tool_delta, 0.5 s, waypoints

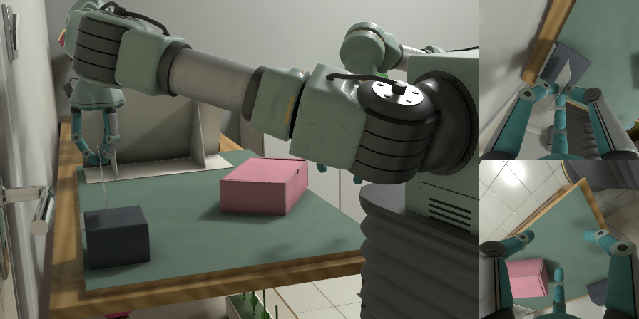R 203 298 1152, -11 99 0, -78 -9 -62, 87, tips 0 -52 147, 45 25 146, -45 26 147. L -261 234 1071, -3 100 -1, 25 2 97, 0, tips 0 9 147, 7 -4 146, -5 -1 143. Base. Camera 439, -1 23 97, 100 4 0

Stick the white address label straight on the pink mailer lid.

R500499500500500500499t500499500i500500501m500500500 L499501500500500500500t500493496i491506494m503500500 B500494505
